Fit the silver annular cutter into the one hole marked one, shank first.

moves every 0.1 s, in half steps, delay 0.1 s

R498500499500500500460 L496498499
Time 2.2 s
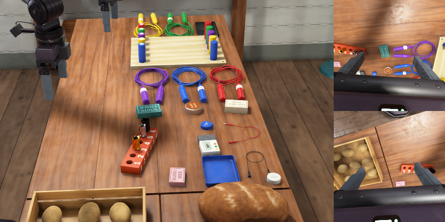C531 R423664552500600500511500599110e360582511 L448664661500600500511500599110e379587691

R504504505501496498460
R513512516501492496460 L498498499
R532528536503484492500
R553546554505476489500e550532526
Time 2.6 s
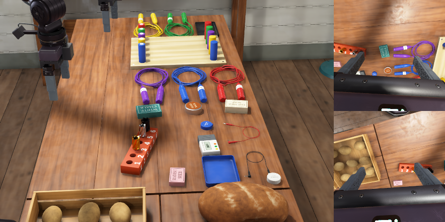C531 R426666555502600500507499600105e362582512 L448664661500600500511500599110e379587691

R567556569506470484460e561544531
R573562578505466482467e561548541
R576564580506464480500e555544551
R575564582508464481500e551546556
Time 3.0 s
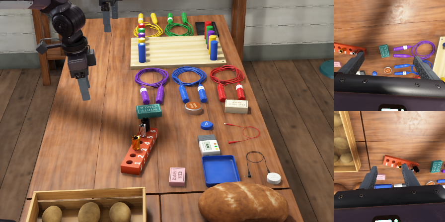C531 R441680571512599506483496598050e373590519 L448664661500600500511500599110e379586691

R575564582508462481500e549552559
R576564580507462478500e545556562
R575568579507464478500e542562567
R573570578508464481500e539578564
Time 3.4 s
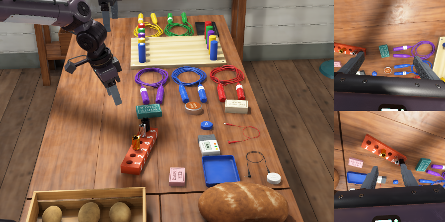C531 R458694589522596516455496589050e384601532 L448664661500600500511500599110e379587691

R564574570508464481500e534592557
R555576558508468481500e525596548
R537566539506474484500e516584537
R517550518502482489500e508554520
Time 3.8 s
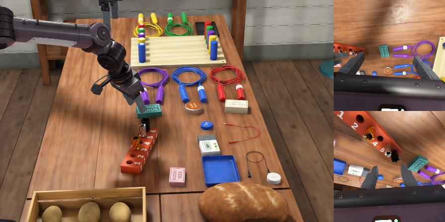C531 R471709603528592526435498576050e391618545 L448664661500600500511500599110e379587691

R505528503502492494500
R498508499502498497500
hold
hold
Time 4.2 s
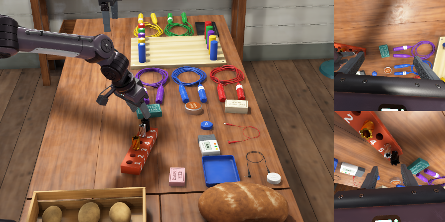C531 R474717606530591530429500571050e392625547 L448664661500600500511500599110e379586691

hold
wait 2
R493496496
hold
hold
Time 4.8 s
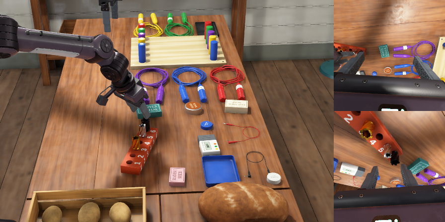C531 R474717605530590530429500571050e392625546 L448664661500600500511500599110e379586691

hold
R498510499
R498526499
R499546497e503548517
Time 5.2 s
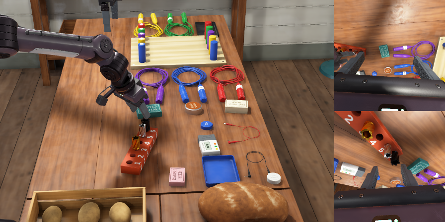C531 R474717605530590530429500571050e392626546 L448664661500600500511500599110e379586691

R501560496e501562520
R498560496e497558522
R497546498e496548521
R496530499e495538518
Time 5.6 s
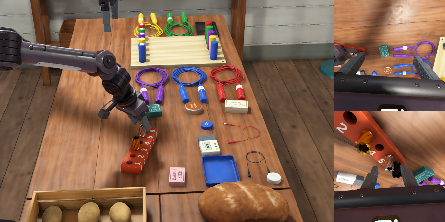C531 R474730605530591530429500571050e392636549 L448664661500600500511500599110e379586691

R495522497
R495510497
hold
hold
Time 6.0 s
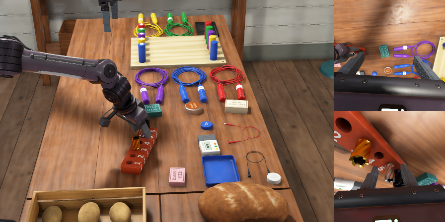C531 R474735605530590530429500571050e391641550 L448664661500600500511500599110e379586691

R497498498500500500460
R497498498500500500460
R495498497500500500460
hold
